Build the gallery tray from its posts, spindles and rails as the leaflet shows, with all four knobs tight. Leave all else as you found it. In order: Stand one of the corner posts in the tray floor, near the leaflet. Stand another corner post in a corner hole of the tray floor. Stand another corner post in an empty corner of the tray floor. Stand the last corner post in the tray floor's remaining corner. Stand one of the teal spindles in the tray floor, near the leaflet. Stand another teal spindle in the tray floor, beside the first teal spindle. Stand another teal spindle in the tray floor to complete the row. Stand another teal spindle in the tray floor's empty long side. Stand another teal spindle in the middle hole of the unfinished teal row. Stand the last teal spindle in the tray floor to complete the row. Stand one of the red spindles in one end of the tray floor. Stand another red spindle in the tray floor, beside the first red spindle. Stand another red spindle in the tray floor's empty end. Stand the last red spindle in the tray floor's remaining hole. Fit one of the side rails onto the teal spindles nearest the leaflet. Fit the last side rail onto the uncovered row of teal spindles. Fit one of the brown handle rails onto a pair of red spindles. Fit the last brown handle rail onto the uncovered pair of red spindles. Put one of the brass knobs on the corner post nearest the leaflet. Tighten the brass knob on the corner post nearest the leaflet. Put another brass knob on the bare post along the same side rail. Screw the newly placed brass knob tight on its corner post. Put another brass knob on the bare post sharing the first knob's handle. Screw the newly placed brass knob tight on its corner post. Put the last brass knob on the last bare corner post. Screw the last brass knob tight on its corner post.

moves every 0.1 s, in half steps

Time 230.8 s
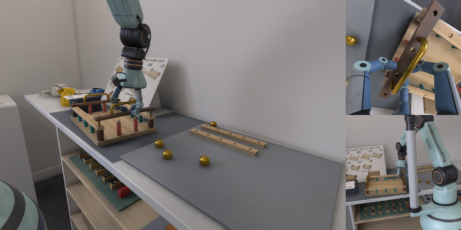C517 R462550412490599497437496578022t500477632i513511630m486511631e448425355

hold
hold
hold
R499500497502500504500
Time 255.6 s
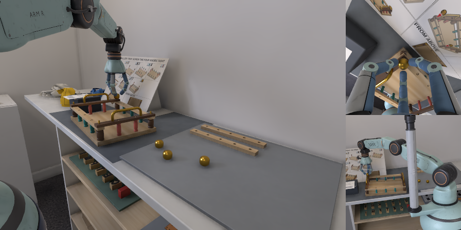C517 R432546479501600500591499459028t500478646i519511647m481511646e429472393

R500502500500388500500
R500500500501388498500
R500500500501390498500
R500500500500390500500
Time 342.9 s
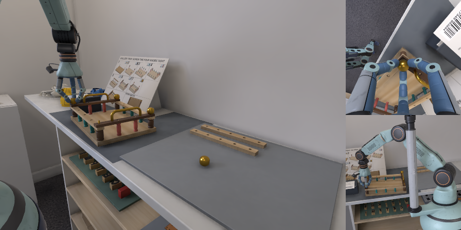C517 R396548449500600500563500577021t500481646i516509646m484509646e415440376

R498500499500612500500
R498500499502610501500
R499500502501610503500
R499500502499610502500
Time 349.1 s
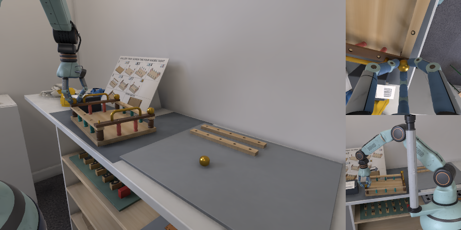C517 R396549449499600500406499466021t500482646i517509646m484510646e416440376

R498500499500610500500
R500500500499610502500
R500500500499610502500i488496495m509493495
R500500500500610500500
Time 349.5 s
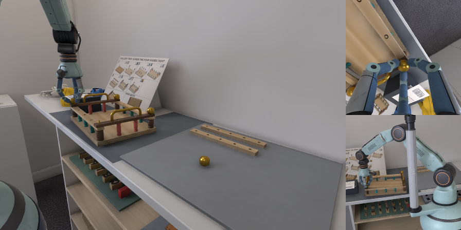C517 R396549449499600500407499537021t500482646i517509646m484509646e416440376

R498500499500610500500
R499500502502612501500
R499500502502612501500
R499498502499610502500
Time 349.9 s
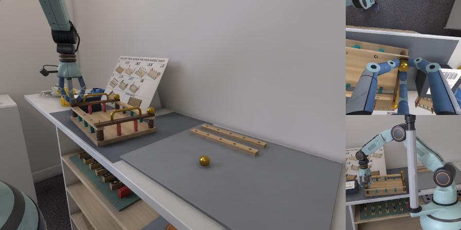C517 R396549448500600501475499597021t500482646i517509646m484509646e415440375

R499500502499610502500
R499500502502612501500
R500500500502610501500
R502500501499610502500
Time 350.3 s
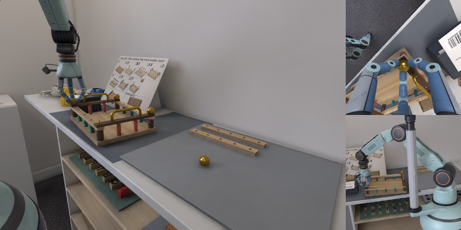C517 R396549448501600500555499583021t500482646i516510646m483509646e415440376

R501500503499612502500
R499500502500612500500
R500500500500612500500
R502500501500610500500i490494495
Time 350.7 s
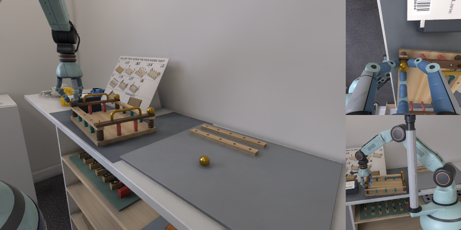C517 R396549449501600499599499514021t500482646i516510646m483509646e415441376

R502500501500610500500
R500500500502610501500
R500500500502612501500
R500500500499610502500
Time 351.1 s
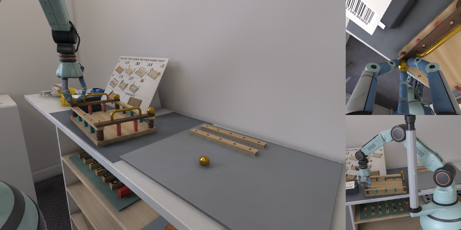C517 R396549449500600500583500445021t500482646i517509646m484510646e415440376

R500500500499602502500
R500500500500564500500
R500500500500524500500
hold
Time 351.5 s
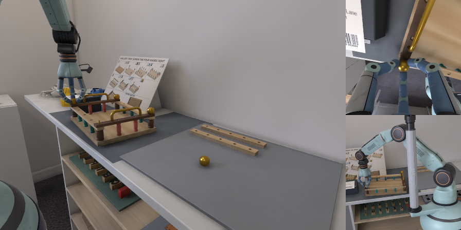C517 R396549449500600499547500412021t500482646i517509646m484509646e415441376

hold
R500496500t500505499i494498498m505496498
R500494500500492500500t500501500i499500500m501500500
R500488500500454500500t500498500i502501500m498501500
R500486500501412498500t500497499i503501499m498501499
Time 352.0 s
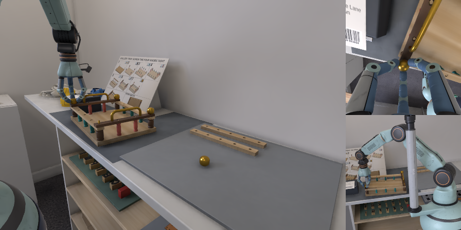C517 R396548449500600499559500419024t500481647i518510647m482510647e415440376

R501490498501392498500
R500498500498390499500t500497500i502501500m499501500
R500500500498390499500
R500502500500390500500m499501501
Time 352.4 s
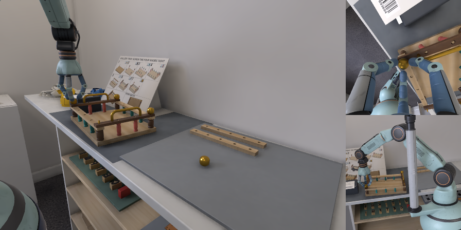C517 R396546449501600499599499488028t500478646i520511646m481511646e415440375

R500500500500390500500
R500500500500390500500i500501500
R500500500500388500500
R500500500501390498500
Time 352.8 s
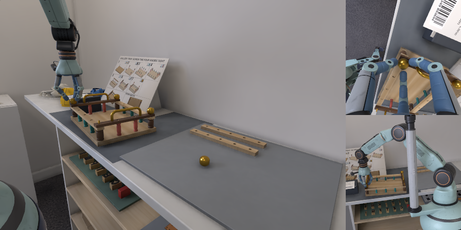C517 R396546449500600500575500566030t500477646i520511646m480512647e415439375

R500500500501390498500
R501500498500390500500
R503500499500390500500
R502500501500390500500
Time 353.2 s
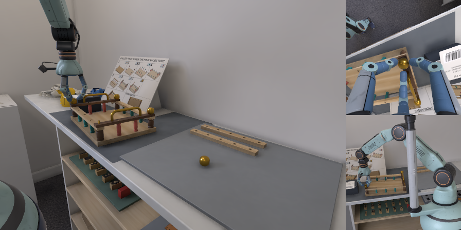C517 R396546448500600501511499599030t500477646i520512646m480512647e416439375

R499500502500390500500
R500500500501390498500
R500500500501390498500
R500500500501390498500
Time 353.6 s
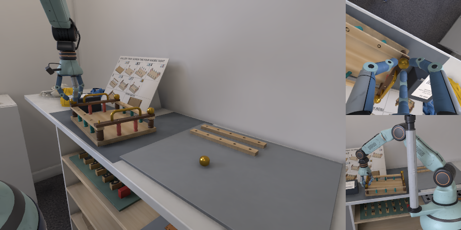C517 R396546449500600501426499568030t500477646i520512646m480512647e416439375

R500500500498390499500
R500500500498390499500
R500500500501390498500
R498500499501390498500
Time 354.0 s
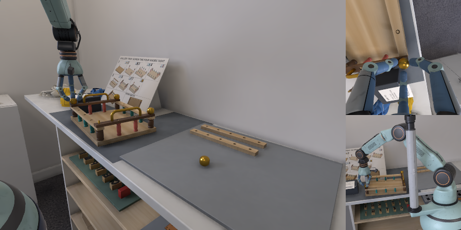C517 R396546449499600500400499491030t500477646i520512646m480512647e416439375

R498500499500388500500
R500502500500390500500
R502504501501390498500
R500508500501390498500
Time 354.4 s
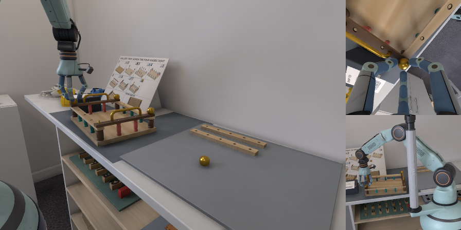C517 R396547449500600500441499420030t500477646i520512646m480512647e416440375

R498510499500390500500
R500510500500396500500
R502506501501436498500
R500502500501478498500
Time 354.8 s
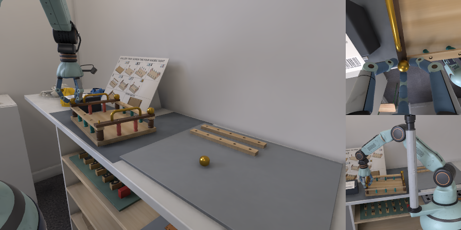C517 R396549449500600499505499400030t500477646i520512646m480512647e415441376

hold
hold
Rt500505500i496498500m504497500
hold
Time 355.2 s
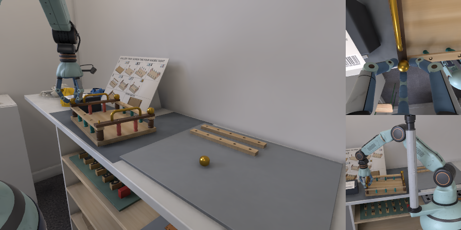C517 R396549449500600500507500400026t500479647i519511646m482511647e415440376

Rt500505500m505497500
Rt500499500i496497500m501500500
Rt500503498i497498498m505497497
Rt500507497i493495496m509495495
R500500500500508500500t500509496i491495495m511494494
R500500500499546502500m510494495
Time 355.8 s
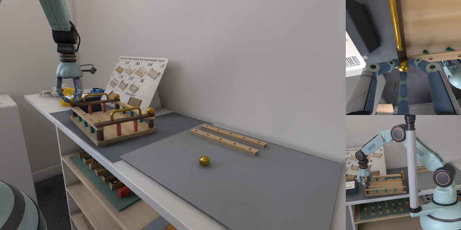C517 R396549449500600500504500400022t500481646i517509646m483510646e415440376

R500500500499588502500
R500498500500606500500m509493495
R500498500500610500500t500508497i490495495m510492495
R500500500499612502500
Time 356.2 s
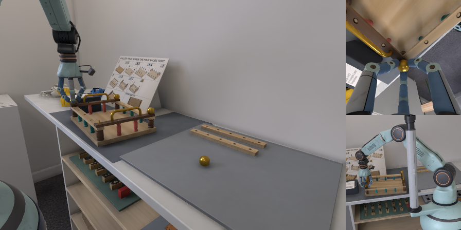C517 R396549449500600500436500423022t500481646i517509646m484510646e415440376

R500500500499610502500i489495495
R500498500500610500500
R500500500500610500500
R500500500502612501500
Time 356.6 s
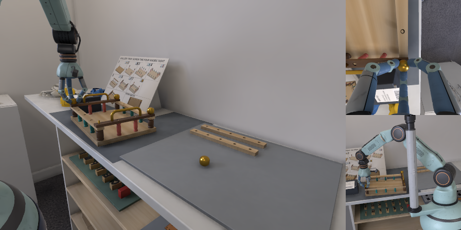C517 R396549449500600500400500495022t500481646i517509646m484510646e415440376

R500498500502612501500
R500500500499610502500
R500500500499610502500
R500500500499610502500
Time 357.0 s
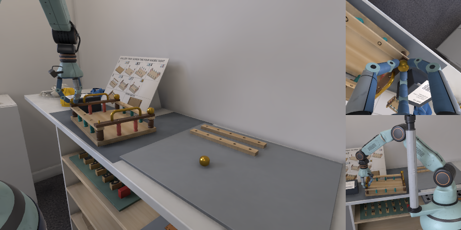C517 R396549448500600500430500571022t500481646i517509646m484510646e415440376

R500500500499612502500
R500500500500612500500
R500500500500612500500
R500500500501612503500t500509496i489497495m508490495
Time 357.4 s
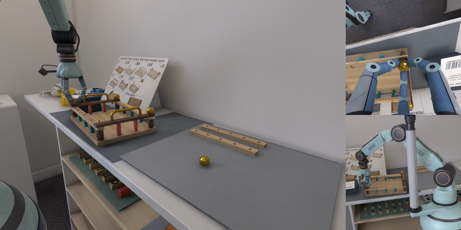C517 R396549448501600500506500600021t500481646i517509646m484510647e415440376

R502500501501612503500t500508497i490497496m507491495
R500500500500610500500i489496495m509491494
R500500500500610500500
R500500500499610502500t500509496m509492495
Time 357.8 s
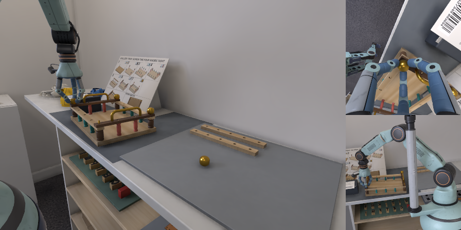C517 R396549448501600500571499570021t500481646i516509646m484509646e415440376

R502500501499612502500
R502500501500612500500
R500500500500610500500
R500500500500610500500
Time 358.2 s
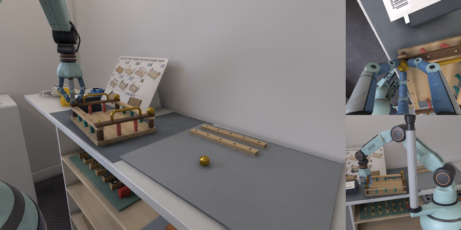C517 R396549449500600499599500483021t500481646i516509646m483509646e415441376

R500500500500610500500
R500502500500612500500i489499495m509490494
R500500500499604502500
R500500500500564500500
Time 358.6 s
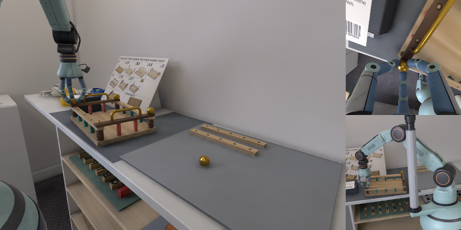C517 R396549449500600499555499417021t500482646i516509646m483509647e415441376

R500500500500522500500
hold
hold
R500496500t500504499i495498498m505496498
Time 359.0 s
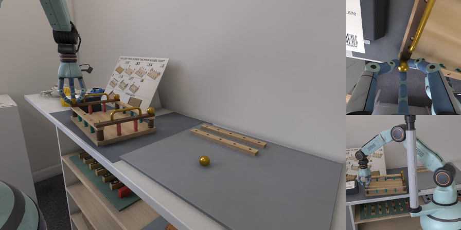C517 R396549449500600499547499412021t500482646i516510646m483509646e415441376

R500494500500492500500t500499500i500499500m501500500
R500490500500454500500t500498500i502501500m498501500
R500486500501412498500t500497500i503501500
R500490500501394498500m499501499
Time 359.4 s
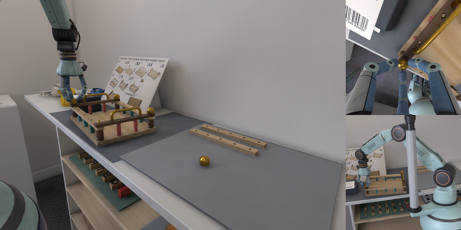C517 R396547449501600500580499441026t500479647i518511646m481510647e415440375

R500498500500390500500
R500500500500388500500t500499500m499501500
R501500498500390500500i501501500m499501500
R501500498500390500500
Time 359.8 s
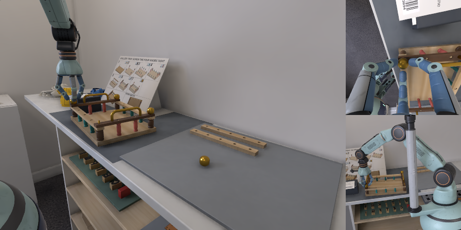C517 R396546449500600500600500510028t500478647i519511646m480510646e415439375

R500502500501390498500m500501500
R500502500501390498500
R500500500500390500500
R500498500500390500500
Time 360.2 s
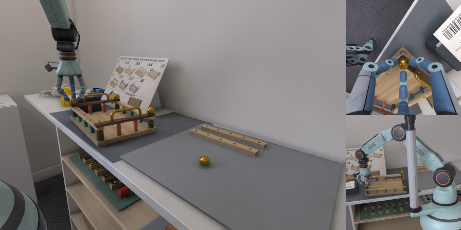C517 R396547448500600500551500586029t500478647i519512646m480511646e416439375

R500500500501390498500
R500500500501390498500
R500500500498390499500
R500500500498390499500
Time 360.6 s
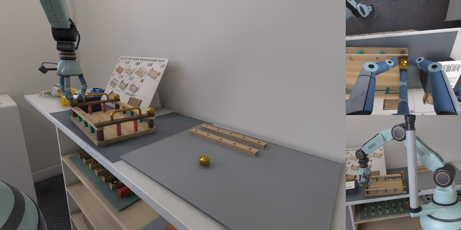C517 R396547448500600500470500595029t500478647i519512646m480511646e416439375

R500500500501388498500
R500500500501390498500
R500500500500390500500
R500500500500390500500
